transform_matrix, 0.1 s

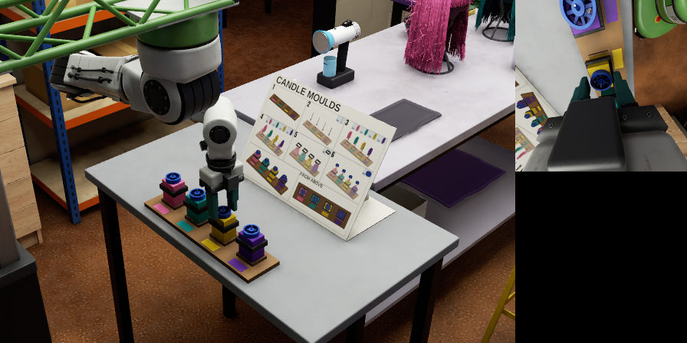R 526 136 958, 0 0 -100, -100 6 0, 46. Base. Camera -326 -933 1944, 56 62 -54, 74 -67 0
matrix: -0.058 -0.998 0.002 0.526 -0.998 0.058 -0.002 0.136 0.002 -0.002 -1.000 0.958; gripper: 0.046
base: 0.000 0.000 0.000

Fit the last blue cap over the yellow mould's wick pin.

matrix: -0.060 -0.998 0.003 0.526 -0.998 0.060 -0.003 0.136 0.003 -0.003 -1.000 0.958; gripper: 0.053
